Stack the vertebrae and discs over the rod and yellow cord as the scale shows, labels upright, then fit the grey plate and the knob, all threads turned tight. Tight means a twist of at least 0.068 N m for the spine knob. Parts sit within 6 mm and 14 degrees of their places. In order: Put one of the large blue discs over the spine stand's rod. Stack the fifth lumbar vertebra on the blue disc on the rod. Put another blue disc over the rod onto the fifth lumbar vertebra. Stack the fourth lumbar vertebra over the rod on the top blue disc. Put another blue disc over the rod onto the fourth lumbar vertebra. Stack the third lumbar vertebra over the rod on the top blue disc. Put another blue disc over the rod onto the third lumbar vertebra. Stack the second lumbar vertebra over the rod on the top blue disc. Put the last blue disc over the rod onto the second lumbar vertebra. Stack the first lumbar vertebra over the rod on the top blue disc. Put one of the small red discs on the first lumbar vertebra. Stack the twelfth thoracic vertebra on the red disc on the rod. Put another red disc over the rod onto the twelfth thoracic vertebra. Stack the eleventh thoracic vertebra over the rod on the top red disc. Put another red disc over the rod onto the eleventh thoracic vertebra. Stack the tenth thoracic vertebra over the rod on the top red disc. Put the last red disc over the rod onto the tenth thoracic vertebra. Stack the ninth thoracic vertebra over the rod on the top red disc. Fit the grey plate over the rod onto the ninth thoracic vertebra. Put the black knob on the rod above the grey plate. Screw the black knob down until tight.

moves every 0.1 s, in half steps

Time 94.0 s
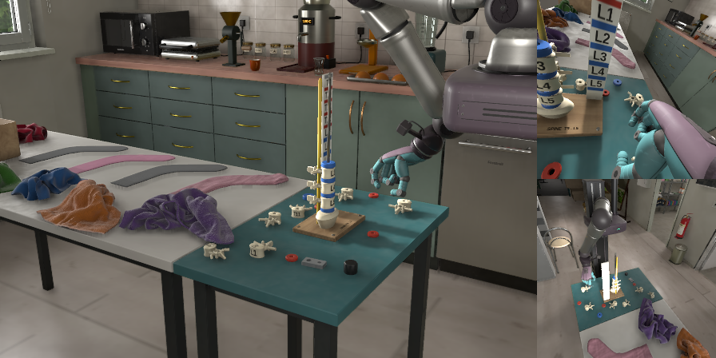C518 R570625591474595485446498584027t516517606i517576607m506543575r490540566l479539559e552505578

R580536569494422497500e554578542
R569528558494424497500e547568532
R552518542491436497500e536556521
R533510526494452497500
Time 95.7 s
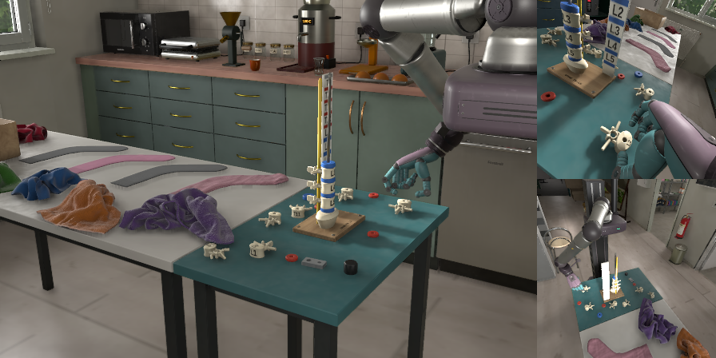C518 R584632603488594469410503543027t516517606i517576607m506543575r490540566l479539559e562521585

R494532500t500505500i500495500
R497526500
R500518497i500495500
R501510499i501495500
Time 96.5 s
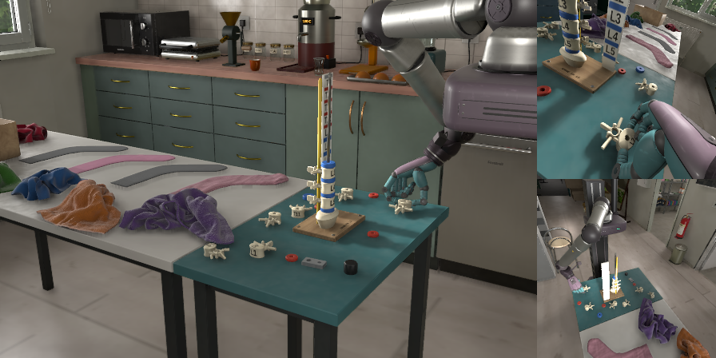C518 R583638603488594469410503544020t517521606i517568607m506543574r490540566l479539559e563524585

Ri501494497m500500497l501500497
Rt500509498i501491497m500500497r500500497l501501497
Rm500500497r500500497l501500498
Rm500500497l500500498
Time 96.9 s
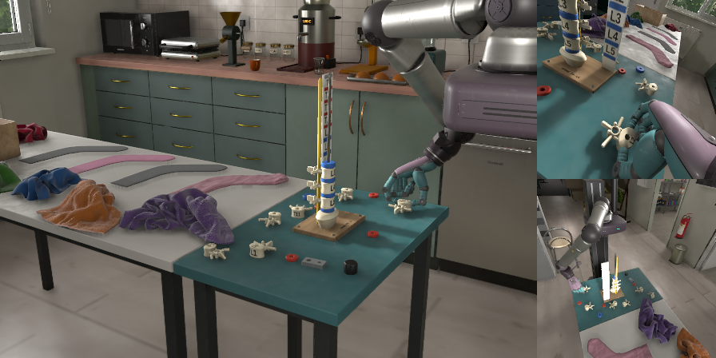C518 R583638603488594469410503544018t518523606i517569607m507544570r490540562l479540555e563524585

Rm500500497r500500497l500500498
hold
Rm500500497r500501497l500501498
R501500499
R501496499m500500497l500501498
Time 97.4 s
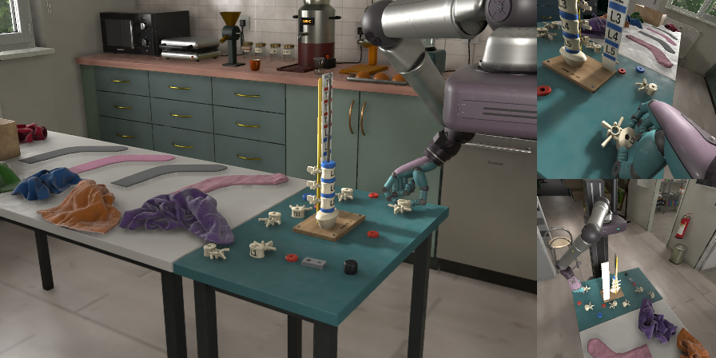C518 R583638603488594469410503544018t518523607i517569607m507544566r491541558l479540553e563524585

R501484499500502500500m500500497r499501498
R499468499500504500500
R494436503500516500500
R489398506501530501500t499507497m500502499r500502499l500501499
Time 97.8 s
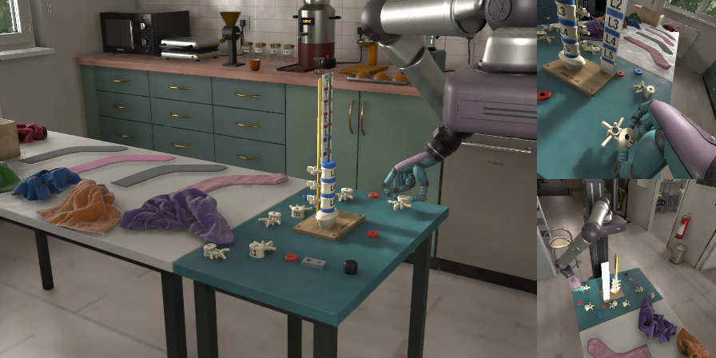C518 R583633603487594470411503546018t517523607i517569608m507544563r490541556l478541551e562520585

R483370509501548501500e467380479
R476358510500558503500e463364467
R472358512500566503500
R468358510500568503500
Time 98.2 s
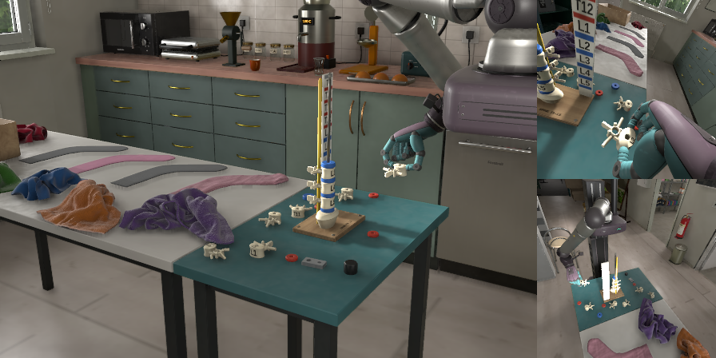C518 R579615605480594474426502567019t517523607i517569608m507545562r490543556l478542550e556500581

R466362509500570503500
R463366506501570501500e466350400
R459370505501570501500e467354379
R455372501501568501500e475354359
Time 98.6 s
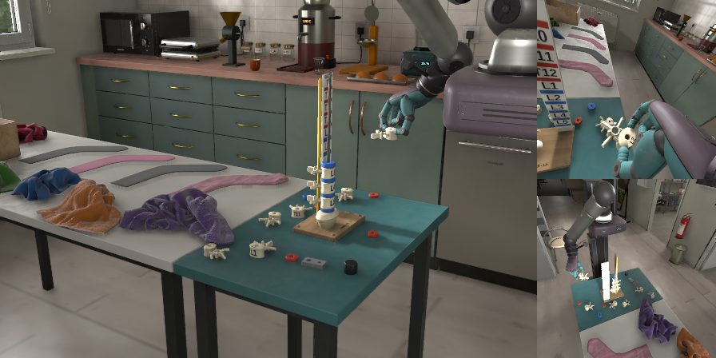C518 R572590608470594487462501593019t517524607i517569608m507546562r490543556l478542550e551475566

R453374496500566500500e493356343
R452378489500564500500
R449382484500560500500
R444388477500556500500
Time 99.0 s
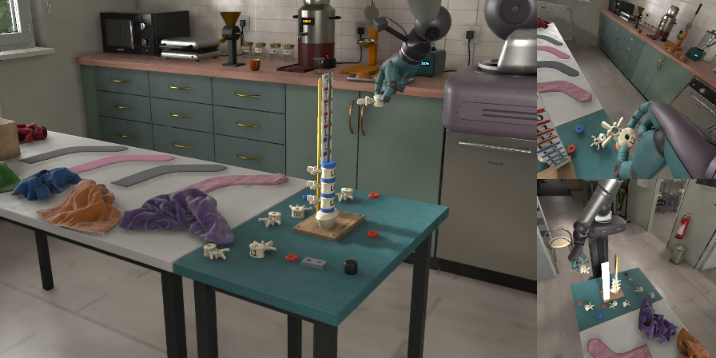C518 R564569607467594499498500600019t517524607i517569608m507546562r490543556l478542550e552451540

R440396470499552499500
R440404461499546499500
R440416453499540499500
R438426446499534499500
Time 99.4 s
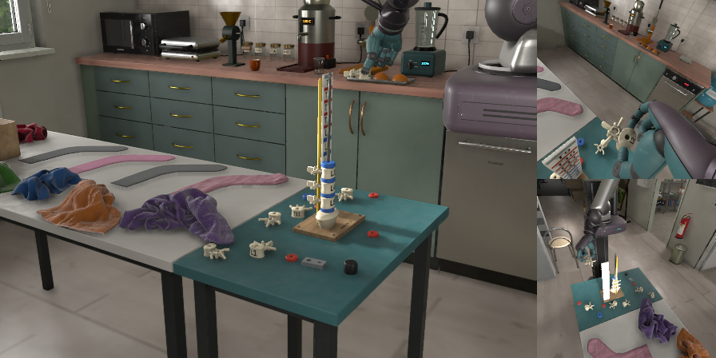C518 R554553602468594508526501597019t517524607i517569608m507546562r490543556l478542550e564436516

R438440437499528499500
R437450427499522499500
R435462418499516499500e535492417
R433474405497512500500
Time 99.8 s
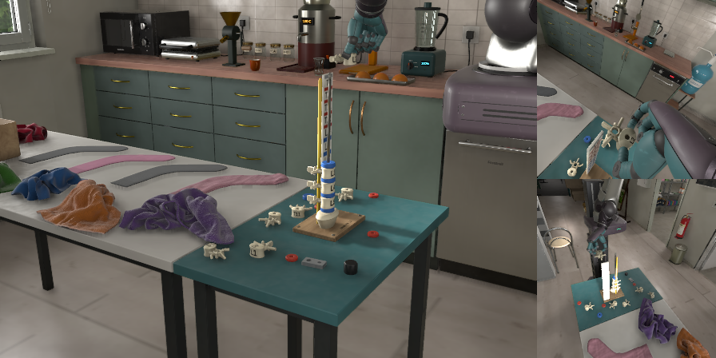C518 R544544591470595512539501592019t517524607i517569608m507546562r490543556l478542550e571434499

R438490403499508501500
R445502405
R458512423
R474514449
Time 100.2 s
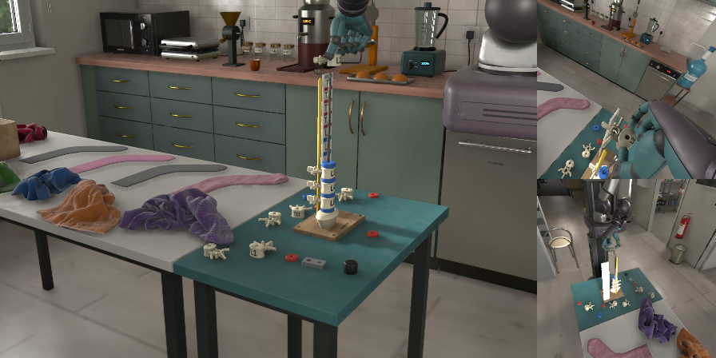C518 R534543576470595513543501590019t517524607i517569608m507546562r490543556l478542550e573435488

R488512475
hold
hold
hold
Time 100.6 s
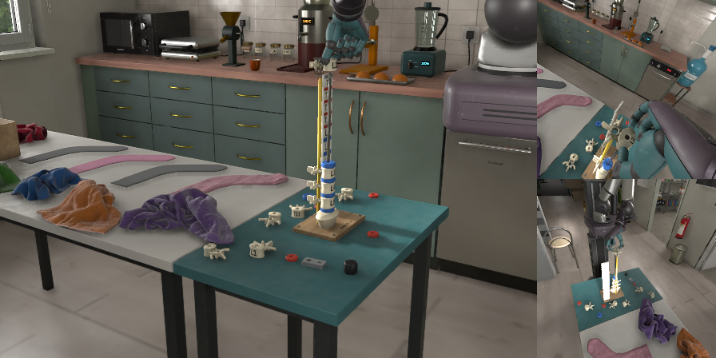C518 R532545572470595512542502591019t517524607i517569608m507546562r490543556l478542550e573436486

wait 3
R504498504
hold
hold
R504500501
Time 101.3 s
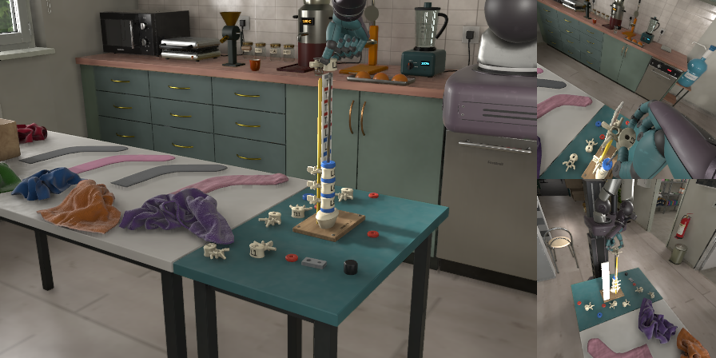C518 R532545573470595512542502591019t517524607i517569608m507546562r490543556l478542550e573436486

hold
hold
R503500500500492500500
R501502501500486500500t498507497i502490496
R503508500500486500500
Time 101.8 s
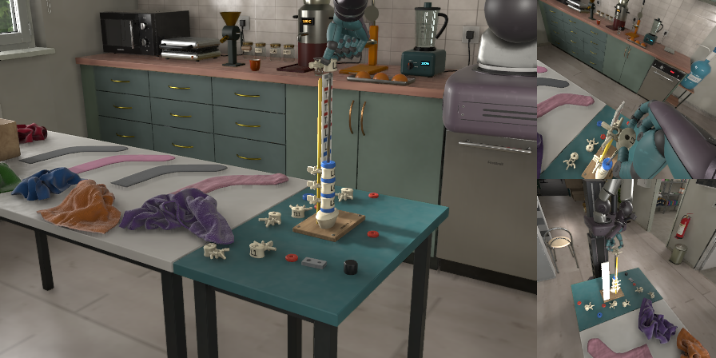C518 R532545573470595511538502592019t517524607i517569608m507546562r490543556l478542550e573436486

R503514500
R503516500
R501518501
R503522503
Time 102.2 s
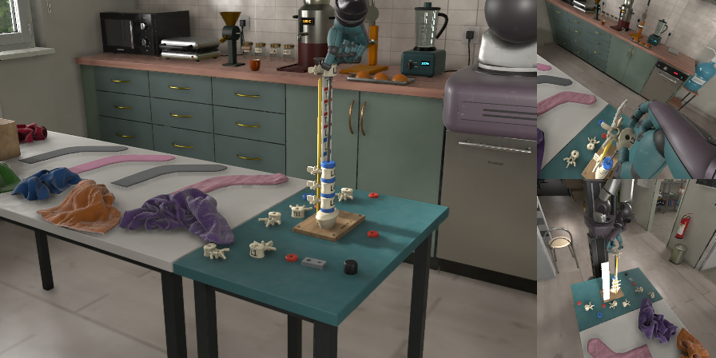C518 R532548572470595510536502593019t516524607i517569608m507546562r490543556l478542550e571437486

R504526501
R503530500
R503534500
R504548501
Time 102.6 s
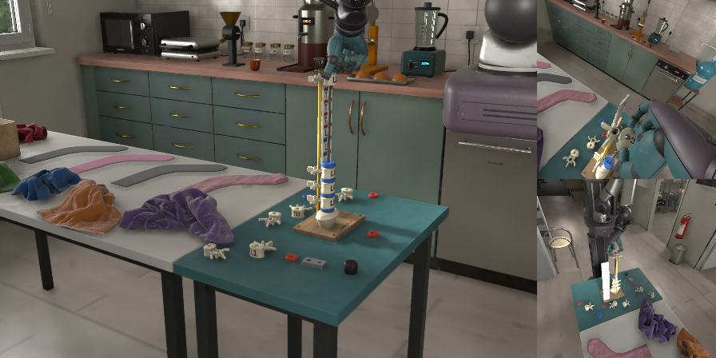C518 R532552572470595510536502593019t516524607i517569608m507546562r490543556l478542550e565440485

R504564501
R504586501
R503606500
R503624500
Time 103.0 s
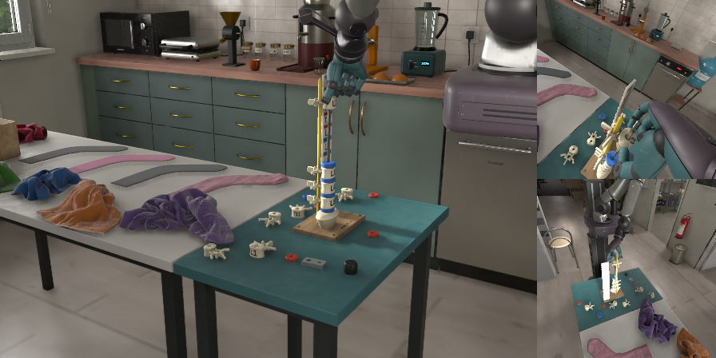C518 R532568572470595510536501593019t516524607i517569608m507546562r490543556l478542550e551450484

R503634500
R504628501
R504610501
R506582500e450598491
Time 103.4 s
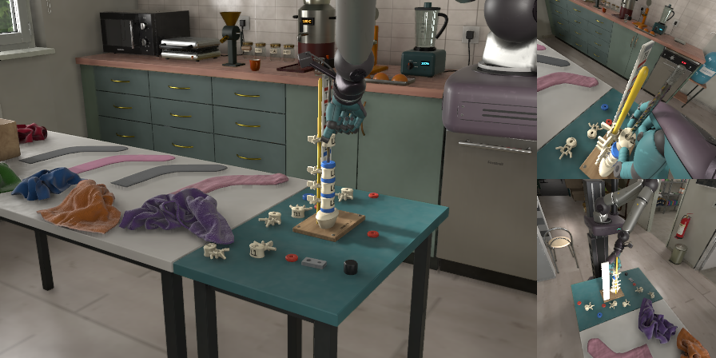C518 R532586573470595510536501593019t516524606i517569608m507546562r490543556l478542550e534472483

R504558501
R504538501
R503526500
R503516500
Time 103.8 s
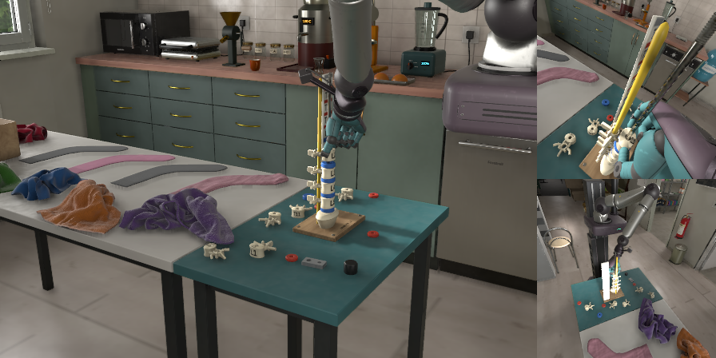C518 R532595573469595510536502593019t516524606i517569608m507546562r490543556l478542550e530482481

R503510500
R503506500
Rt501507498
hold
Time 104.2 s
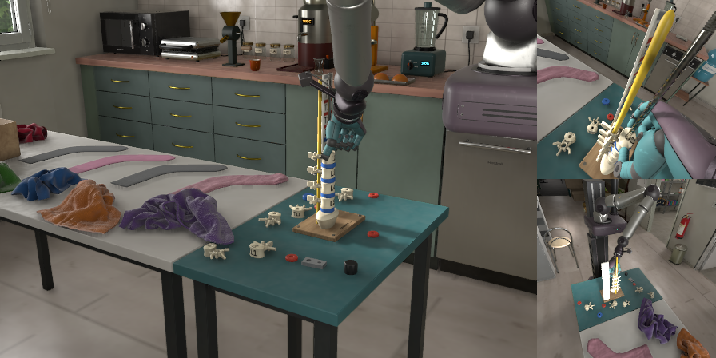C518 R532596572470595510536502593019t516524607i517569608m507546562r490543556l478542550e529484481

hold
Rt500504499i501495498
Rt499500500i500500501
Rt499498500i500502500
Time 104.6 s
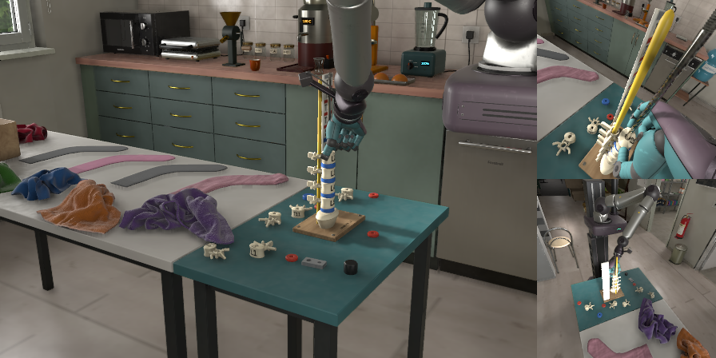C518 R532596572470595510536502593019t517523607i518569608m507546562r490543556l478542550e529484481

Rt499495500i500504500
Rt498493500i499507499m500499503r500499502l500499501
Rt500495500m500498507r500497503l501498505
Rt501498500m500498507r500498506l500498504
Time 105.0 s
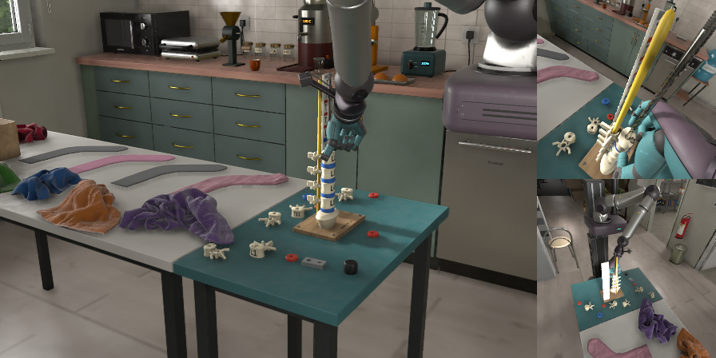C518 R532596572470595510536502593028t515517607i517576608m507544567r490541558l478540553e529484481

Ri499501500m500499507r500499504l501498506
Rm500500505r500500503
R501498501m500500504r500500502l501500504
R507498501r500500502l500500502
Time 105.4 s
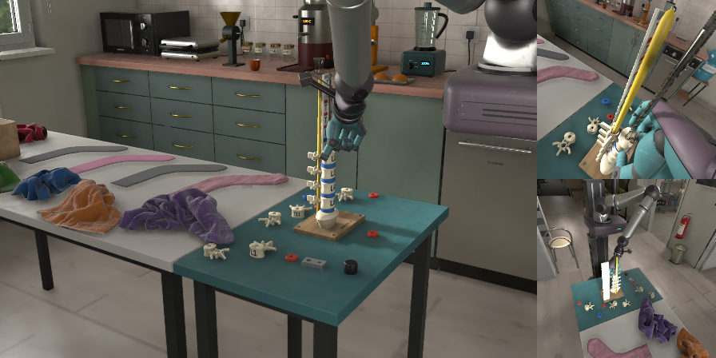C518 R532596572470595510536502593028t516517607i516577608m507543573r490540562l479539558e529484481

R517498500501500501500r500500502l500500502
R535504504501500504500r500500502
R560512513504502507500r500500502
R561516517506502508500r500500502
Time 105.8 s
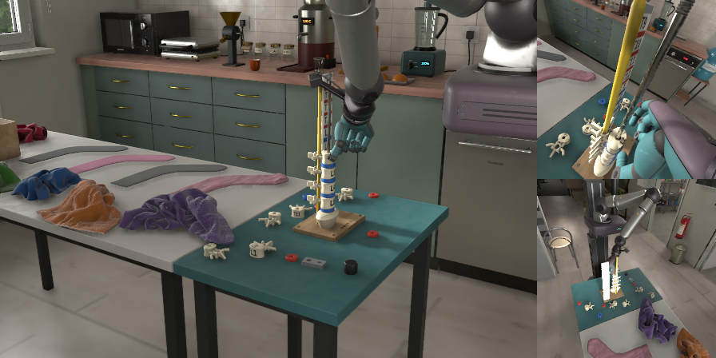C518 R538597573468594512537501593028t516517607i516577608m507543574r490540565l478539560e528487480

R546510516e486544506
Re492510514
R521508512503500503500t500501500i500499500
R541522529506500508500e478560531
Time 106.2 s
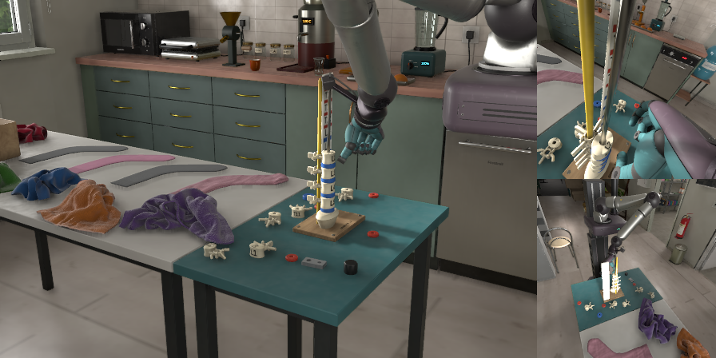C518 R542598575465593513537500593028t516517607i516577608m507543574r490540566l478539560e526493482

R566540550510502513500
R576550568514500517500
R573556579516498518500e478670568
R565558588517496517500e493670576
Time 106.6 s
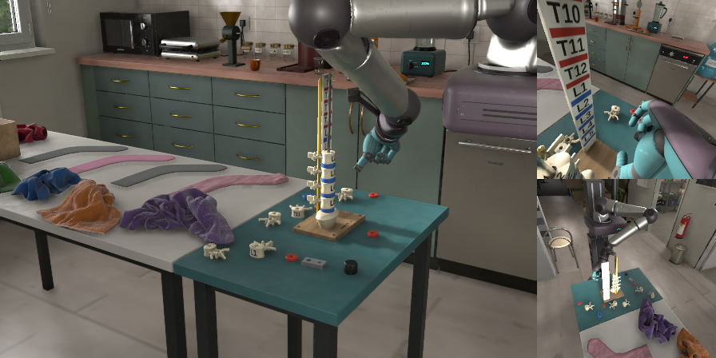C518 R553607587457588521537496593027t516518607i516576608m507543574r490540566l478539560e521514490

R554560597517494517500e508666583
R541560604517490517500e521654590
R524560610516484515500e531638594
R506558612514478514500e530598618
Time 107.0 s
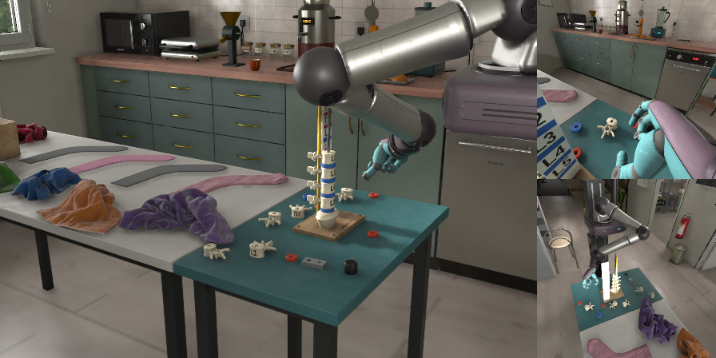C518 R559616604448582525531491595027t516518607i516576608m507543574r490540566l479539560e523540505

R488554611511472511500e526556640
R471544608510466507500e529536637
R452536601507460504500e530518630
R436524589504452501500e533514610
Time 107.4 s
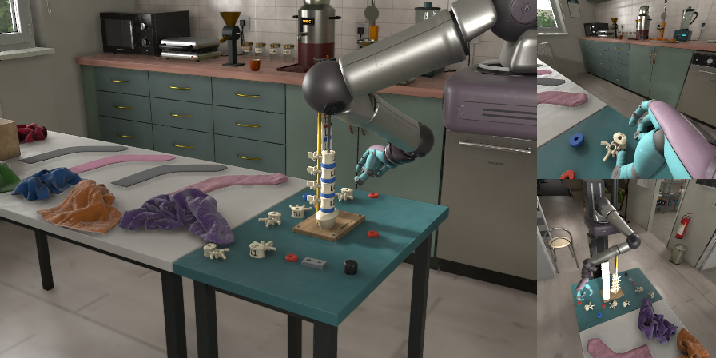C518 R554623619441578520516487598027t516518607i516576608m507543574r490540566l478539560e528548527

R426516573500446497500e531506594
R420508554497440492500e527494584
R417502534496434487500
R418496515496432485500
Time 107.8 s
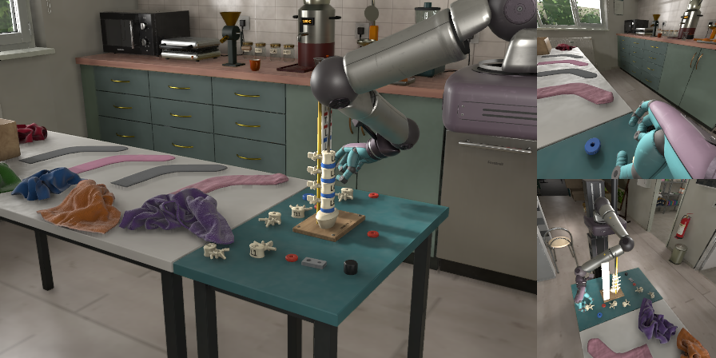C518 R539626629441581496478489597027t516518607i516576608m507543574r490540566l479539560e533549541

R422496500497430480500
R430500483497430477500e512500522
R442506474497436477500e507492521
R454514470498444479500
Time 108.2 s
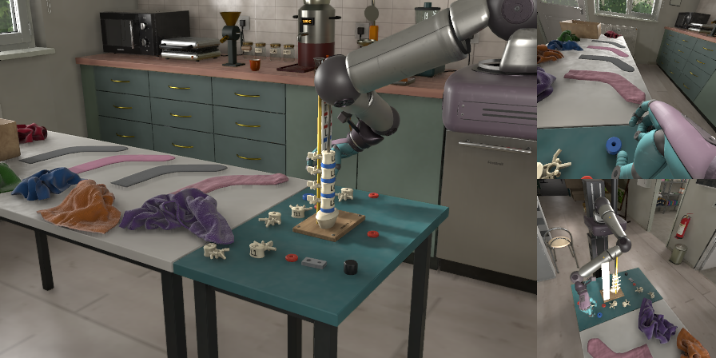C518 R529627626458587474442496581027t516518607i516576608m507543574r490540566l479539560e535549546

R470520474498458484500
R483524480500474489500
R494522489500488494500
hold
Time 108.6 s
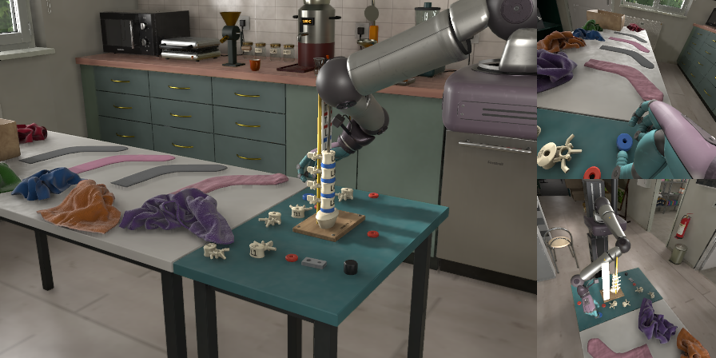C518 R526631623468589468430500572027t516518607i516576608m507543574r490540566l478539560e536550547

R500506497500498500500
hold
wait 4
R499498499
hold
